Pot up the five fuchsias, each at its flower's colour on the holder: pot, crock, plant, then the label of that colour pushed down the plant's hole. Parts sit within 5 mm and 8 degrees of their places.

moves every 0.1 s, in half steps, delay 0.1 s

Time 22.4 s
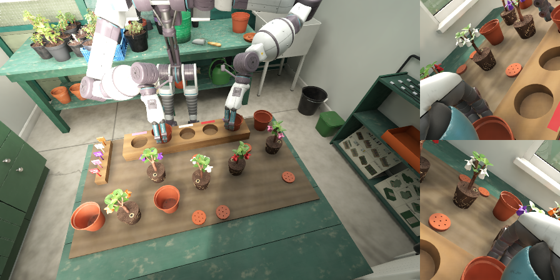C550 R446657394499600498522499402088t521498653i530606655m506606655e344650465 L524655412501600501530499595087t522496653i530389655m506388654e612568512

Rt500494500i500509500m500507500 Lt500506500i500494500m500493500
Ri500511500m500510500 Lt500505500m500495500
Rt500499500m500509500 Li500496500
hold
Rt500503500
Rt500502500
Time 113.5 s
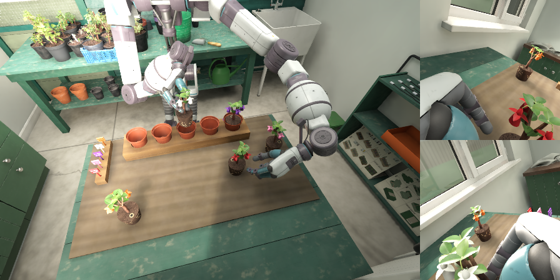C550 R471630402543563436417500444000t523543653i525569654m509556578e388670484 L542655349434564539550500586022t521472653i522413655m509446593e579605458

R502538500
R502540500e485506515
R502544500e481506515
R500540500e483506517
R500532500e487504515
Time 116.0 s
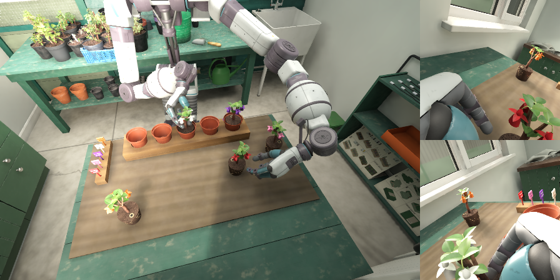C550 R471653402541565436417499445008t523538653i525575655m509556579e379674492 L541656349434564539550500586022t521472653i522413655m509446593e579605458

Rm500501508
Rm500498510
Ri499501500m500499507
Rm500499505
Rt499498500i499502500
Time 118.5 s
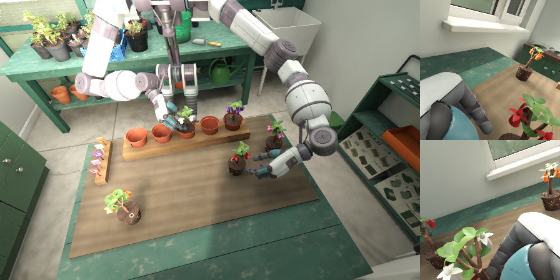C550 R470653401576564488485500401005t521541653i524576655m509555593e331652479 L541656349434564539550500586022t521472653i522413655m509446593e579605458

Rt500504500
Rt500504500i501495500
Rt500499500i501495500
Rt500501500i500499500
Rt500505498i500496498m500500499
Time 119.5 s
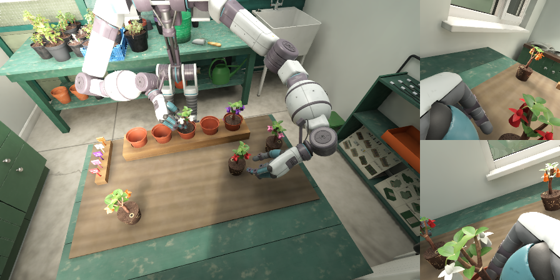C550 R470653401576564488485500401000t521545653i524571654m509554588e331652479 L541656349434564539550500586022t521472653i522413655m509446593e579605458

Rm500500496
hold
R500498500m500500496
R500490502500506500500
R500482504500516500500m500500496
R503480508502534500500
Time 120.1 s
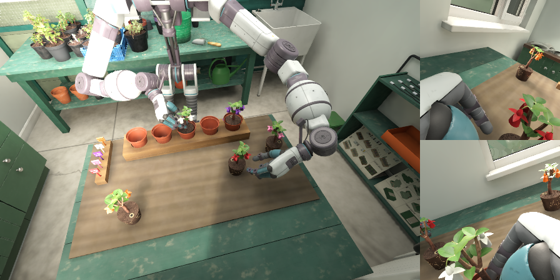C550 R470652401576564487484499401000t521545653i524571654m509554582e332653479 L541656348434564539550500586022t521472653i522413655m509446593e579605458

R505484510502548500500e592560528
R507486513500558500500m500501498e616566532
R507490511498562502500e628560529
R507496511500562502500e635550525
R507496511500560502500e629536519
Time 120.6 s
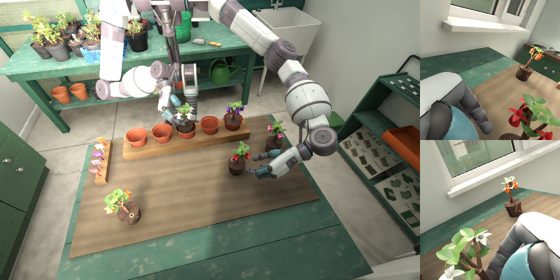C550 R470648402562564455441500419000t521545653i524571654m509555578e361669487 L541656349434564539550500586022t521472653i522413655m509446593e579605458

R507498509500546502500e601522511
R508500507500530502500e570512507
R502502502500516502500e536506500
hold
R500500500500502500500
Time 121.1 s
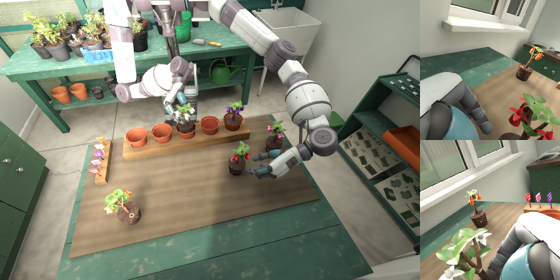C550 R471647402546564438420500440000t521545653i524571654m509556578e376672489 L542656349434564539550500586022t521472653i522413655m509446593e579605458

hold
R500500500
R500506500500504498500
R500510500500508496500
R502514500500510496500
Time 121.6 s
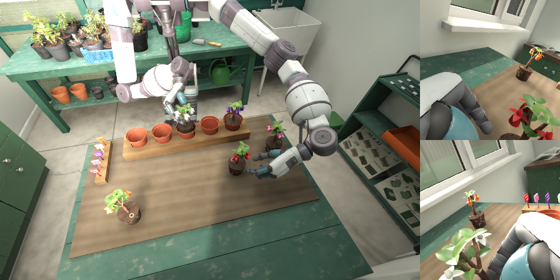C550 R471648402545564438418501442000t521545653i524571654m509556578e378673490 L541656349434564539550500586022t521472653i522413655m509446593e579605458

R500516500498510496500t503508498
R500518500
R500516500500502498500t502506498i501494498
Rt500502499i500498499
R500502500t499500500i500501500
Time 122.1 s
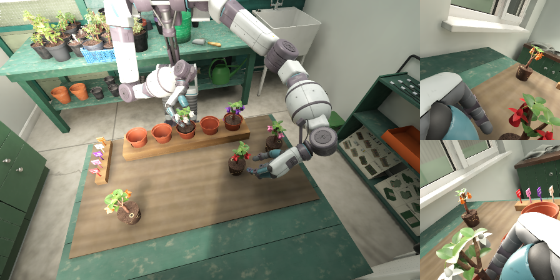C550 R471652402543563435415503447000t521545653i524571654m509556578e379674493 L541656349434564539550500586022t521472653i522413655m509446593e579605458

Rt500499500
Rt500499500i500501500
Rt500499500i500501500
Rt500497500i499503500
Rt500496500i499504500
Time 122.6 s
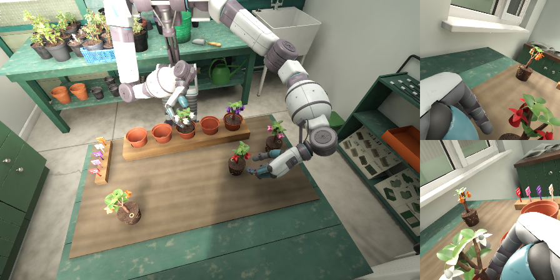C550 R471652402543563435416503447001t520543653i524573655m509556578e379674493 L541656349434564539550500586022t521472653i522413655m509446593e579605458

Rt500497500
Rt501498500m500499506
Ri500501500
Rt501499500i500501500m500499510
hold
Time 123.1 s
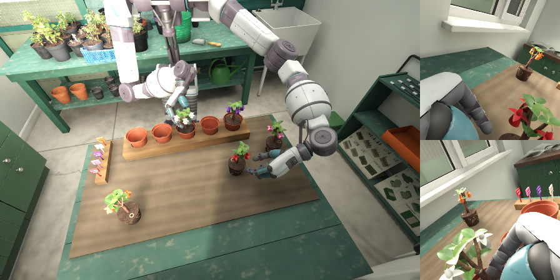C550 R471652402543563435416503447006t521539653i523577655m509554583e379674493 L541656349434564539550500586022t521472653i522413655m509446593e579605458

Rt500499500m500501505
Rm500500503
Rm500500503
Le504486496
Rm500500502 Le508472495
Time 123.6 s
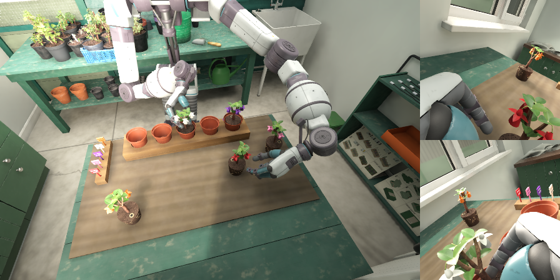C550 R471652402543563435416503447007t521538653i524578655m509554591e379674493 L541656349434564539550500586022t521472653i522413655m509446593e579605458

Le511466493
Le509468493
L500500500e509468493
Le509468493
Le507468492
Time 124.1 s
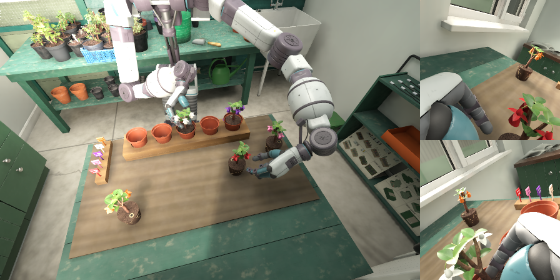C550 R471652402543562435416503447007t521538653i524578655m509554593e379674493 L541656349434564539550500586022t521472653i522413655m509446593e581595456

Le505470490
Le503468490
L502500500e501470490
Le501470490
Le501470488
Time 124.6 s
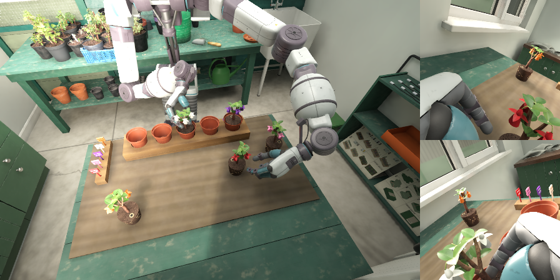C550 R471652402543562435416503447007t521538653i524578655m509554593e379673493 L541656349433564539550500586022t521472653i522413655m509446593e582589454

hold
hold
L500498500
hold
L500500500
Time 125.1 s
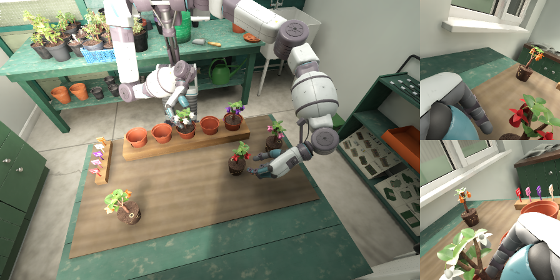C550 R471652402543563435416503447007t521538653i524578655m509554593e379674493 L541656349433564539550500586022t521472653i522413655m509446593e582585453

Rt500498500i500501500
R493498508t500495500i499505500
R487494521t500494500i499506500e483500507
R475486538e475502514
R464478554e468504524
R460456557e479504517
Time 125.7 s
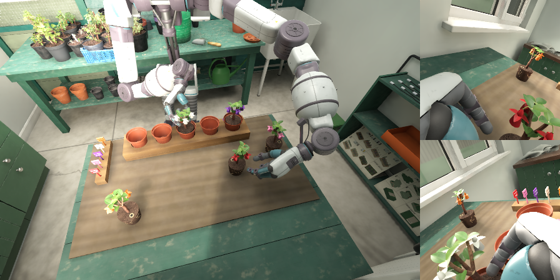C550 R467650408543562435416503446016t521533653i523584655m509554593e374674496 L542656348433564539550500586022t521472653i522413655m509446593e582585453

R462422554e496498496
R469402518500494500500t500496501i499503500e506490464
R470402470500488500500e500478438
R461432421502480502500i500503500e468472436
R451462390500472502500e427466447
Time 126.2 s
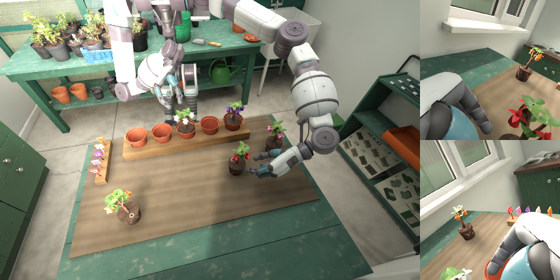C550 R458630411547562438419503441021t521529653i522586655m509554593e371670487 L542656349433564539550500586022t521472653i522413655m509446593e582585453

R442486378500466500500e396460461
R438496375498464500500e386454466
R440496376498464500500e388448468
R441498374498464500500e396442467
R443498372498464500500e404436465
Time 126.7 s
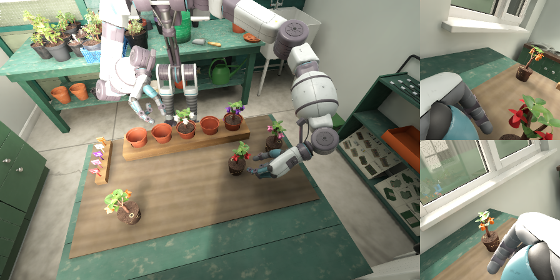C550 R446627384561564453438502422022t521529654i523587655m509554593e350661478 L541655349433564539550500586022t521472653i522413655m509446593e582585453

R441500372498464500500e414434462
R441498372498464498500e427430457
R439500373500464498500e441428452
R441498372498466498500e456424445
R441498372498466500500e472424438
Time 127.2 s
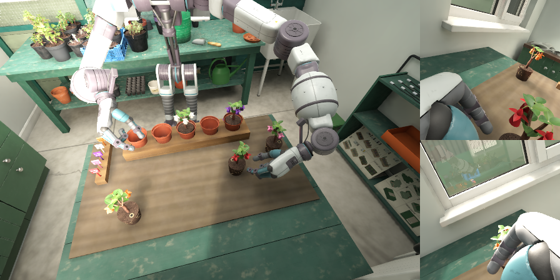C550 R431627349573564478470502405022t521529654i523587655m509554593e328639464 L541655349433564539550500586022t521472653i522413655m509446593e582585453

R441502372498466500500
R443500370498466500500
R446502376498468500500
R452508386498470500500
R459522401498474500500
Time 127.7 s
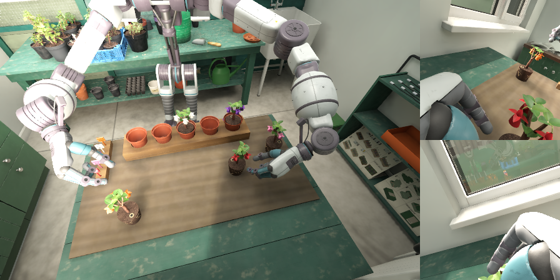C550 R417627318577564502501501400022t521529654i523587655m509554593e333621444 L541656348433564539550500586022t521472653i522413655m509446593e582585453

R469546424498476500500
R478572442500476502500
R485592461500480502500
R495604480498484502500
R500604494500490502500
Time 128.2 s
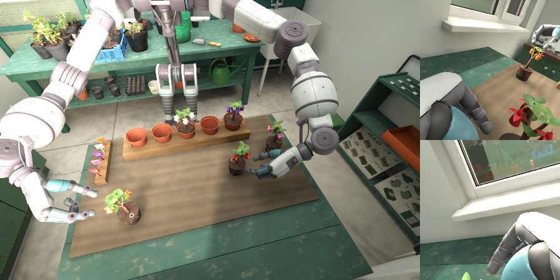C550 R410642302575564518523500403022t521529654i523587655m509554593e353613429 L541656348433564539550500586022t521472653i522413655m509446593e582585453

R500576500500496502500
R500540500
R498518502500500502500
hold
hold
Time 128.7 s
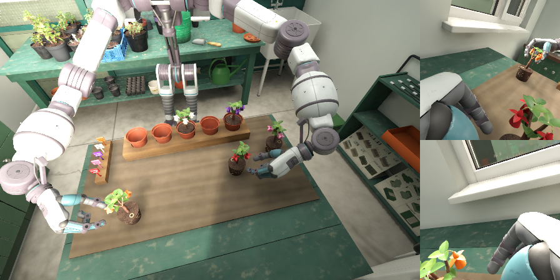C550 R410656302574564521527500404022t521529654i523587655m509554593e358613428 L541655349433564539550500586022t521472653i522413655m509446593e582585453

hold
L492502503500502500500
L479502507500504500500
R500500500 L463504511500508498500e500510502
L451508517500512498500t500498500i500502500e500518506
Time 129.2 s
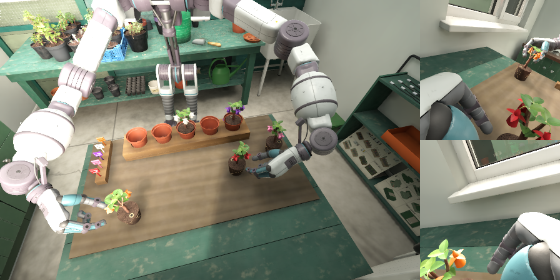C550 R410657302574564521527500404022t521529654i523587655m509554593e358613428 L539656349434564540552500585022t521472653i522413655m509446593e582586453

L450512521t500495500i500505500e505522514
L456512523t500495500e511520521
L471506520t500495500i501505500e513516521
L481506515t500499500i500501500e509512515
L491508507t500497499i500504499m500500499e504510506
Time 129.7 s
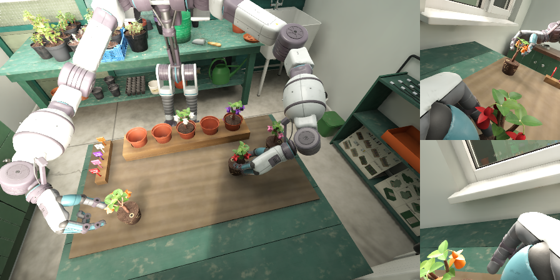C550 R410656302574564521527500404022t521529654i523587655m509554593e358612428 L528658355437565543556499583013t522466653i523418655m509446593e584590457

L496502502t499500500i500502500m499500500
Lt500501500i500501500
Lt500497500i500503500m500500499
Lt500499500i500500501m500500501
Li500501500
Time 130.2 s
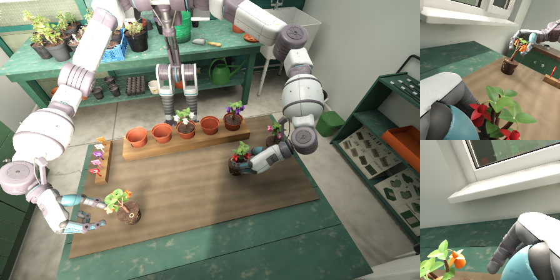C550 R410657302574564521527501404022t521529654i523587655m509554593e358613428 L527659355437564543556499583011t521464653i523421655m508446592e585591458

Li500499500m500500501
hold
L500500500
Lt500499500
hold
hold
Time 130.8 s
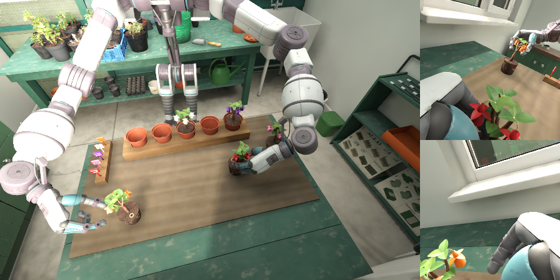C550 R410657302574564521527500404022t521529654i523587655m509554593e358613428 L528659355437564543556499583010t522463653i523421655m508446593e585591458

Lt500498500i500503500
Lt500496500i501505500
hold
Lt500496500i501505500
Lt500496500i500505500
Li500505500
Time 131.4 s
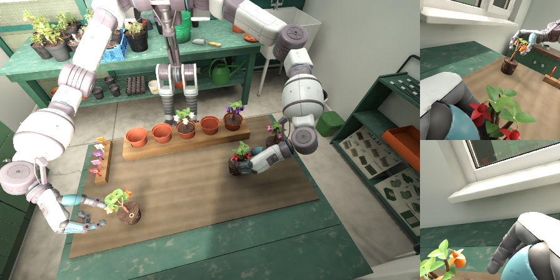C550 R410657302574564521527500404022t521529654i523587655m509554593e358613428 L527659355437564543556499583001t522458653i524427655m508446593e585591458

Lt499496500i500505500
Lt499500500i500501500
Lt500497499i501504498m500500499
Lt500493498i501507497m500501496
Lt501492497i501508497
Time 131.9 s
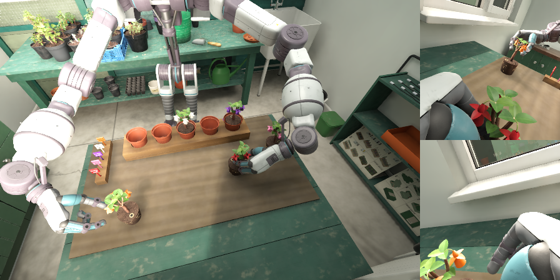C550 R410657302574564521527500404022t521529654i523587655m509554593e358613428 L527659355437564543556499583000t522457653i524430655m508446592e585591458

Lt501492498m500500496
Li501508498m500500496
Lm500500496
Lm500500496
L500492500t501491498i501509497m500500496
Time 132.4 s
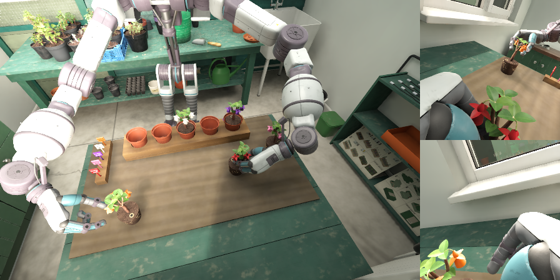C550 R410657302574564521527500404022t521529654i523587655m509554593e358613428 L527659355437564543556499583000t522456653i524431655m508446585e585591458

L500482500500502500500m500500496e504506506
L495462508500504500500m500500496e509500511
L486444523500510500500e517484515
L475422538500520502500m500499497e519468513
L464418556500530500500e516466507
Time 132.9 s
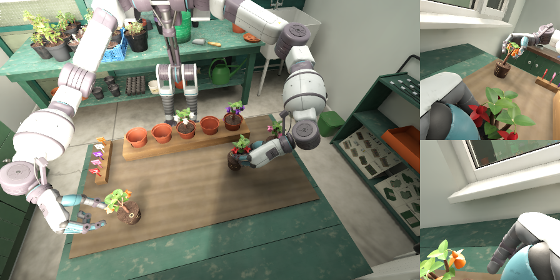C550 R410656302574564521527500404022t521529654i523587655m509554593e358613428 L525647360440565547562500578000t521456653i524431655m509446580e588588461

L455420567500536500500e512468505
L451420571502540500500e508470503
L448430579502540502500e506474500
L444444586502540502500e506480502
L442456592502540502500e506486502
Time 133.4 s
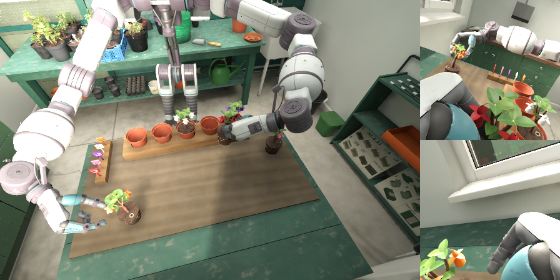C550 R410657302574564521527501404022t521529654i523587655m509554593e358613428 L513629381459565564584500554000t521456653i524431655m509445579e591580463

L437472596502540500500e502494500
L442496592502534500500e500502500
L448508581502526502500e502504504
L462516560502516502500
L480526535502508500500
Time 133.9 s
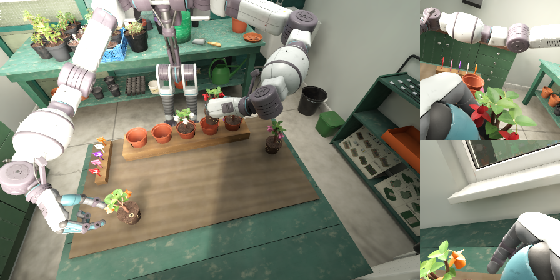C550 R410656302574564521527500404022t521529654i523587655m509554593e358612428 L500627403478565573596500529000t521456653i524431655m509445579e592580464

L493530514
L498532504
L498536502
L498542500t502491497m500499500
L500542500
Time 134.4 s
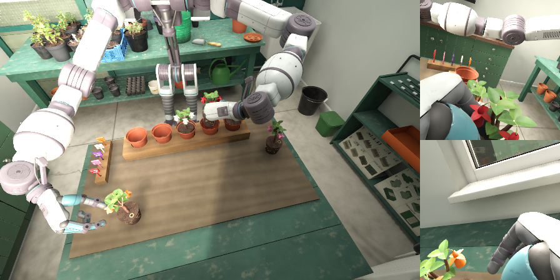C550 R410657302574564521527500404022t521529654i523587655m509554593e358613428 L499636404479565573596499528000t521456653i524431655m509445579e591584464

L500536500
L500524500
L500510500
hold
hold
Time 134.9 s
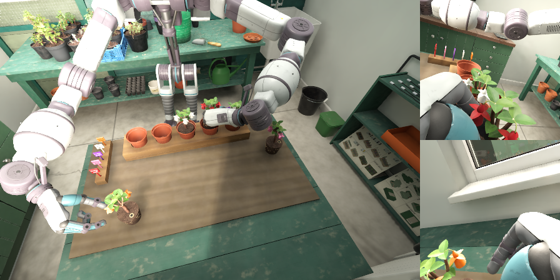C550 R410657302574564521527500404022t521529654i523587655m509554593e358613428 L499642404478565573596500529000t521456653i524431655m509444579e590586464

L498512502500496500500
L498524502502492500500e504502506
L498532504502492502500e504506506
L498534502500494502500
L500532502500496500500
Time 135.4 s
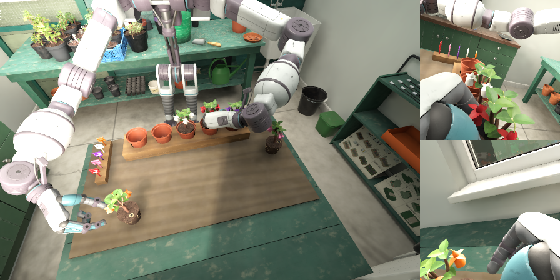C550 R410657302574564521527500404022t521529654i523587655m509554593e358613428 L498648405474564573594500533000t521456653i524431655m509444579e591588465

L500522500t502493498i501506498
L500510498t501498499i500502499
Lt500501500i500499500
hold
Lt500501500i500499500
Lt500501500
